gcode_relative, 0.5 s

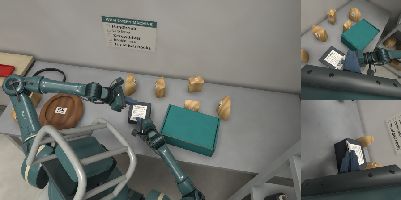R 478 74 912, 50 77 -41, 47 16 87, 3. L 453 75 1103, 52 -56 -65, -75 -66 -2, 0. Base. Camera -63 -254 1964, 53 25 -81, 45 -89 2

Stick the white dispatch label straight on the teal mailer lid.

T1 G91 G1 X-1.5 Y-0.6 Z21.4 A0.0 B0.0 C0.0 S0.1
T2 G91 G1 X0.0 Y0.0 Z0.0 A0.0 B0.0 C0.0 S0.2
